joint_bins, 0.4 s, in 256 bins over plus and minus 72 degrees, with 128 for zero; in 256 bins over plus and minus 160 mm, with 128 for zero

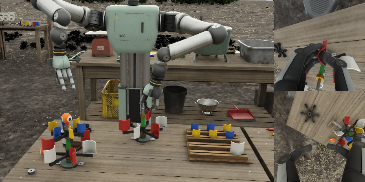R joints 119 42 -125 97 -74 19 105, 554 -290 1132, -1 -1 -100, 81 59 -1, 36, tips 0 -27 129, 23 99 133, 0 26 131, -23 102 129. L joints 85 42 -109 119 -58 -8 56, 412 108 963, -2 -25 -97, 29 93 -24, 0, tips 0 8 144, 23 -1 144, 0 -8 146, -23 0 144. Torso joints 873. Base. Camera 1872 167 1550, -95 -7 -31, -8 100 1

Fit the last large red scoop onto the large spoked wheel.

128 128 128 128 128 128 128 72 128 128 128 128 128 128 128 128 128 128 128 128 126 127 127 126 130 126 126 0 128 128 128 128 128 128 128 128 128 128 128 128 128 128 128 128
